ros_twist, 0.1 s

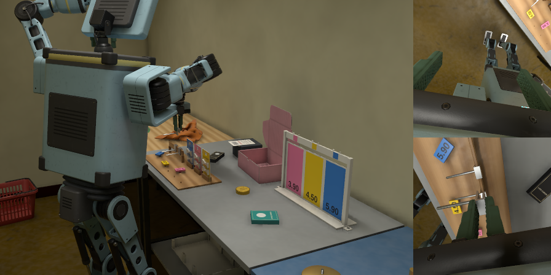R 478 2 163, 0 0 -100, 85 -52 0, 12. L 270 247 557, 0 0 -100, 0 -100 0, 110. Base. Camera -1227 -1265 747, 80 52 -28, 54 -84 0

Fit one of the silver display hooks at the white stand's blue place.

right_twist: {linear: {x: -0.092, y: -0.201, z: 0.077}, angular: {x: 0.00, y: 0.00, z: 0.00}}
right_gripper: {position: 0.000}
left_twist: {linear: {x: 0.000, y: 0.000, z: 0.000}, angular: {x: 0.00, y: 0.00, z: 0.00}}
left_gripper: {position: 0.110}
cmd_vel: {linear: {x: 0.000, y: 0.000}, angular: {z: 0.00}}
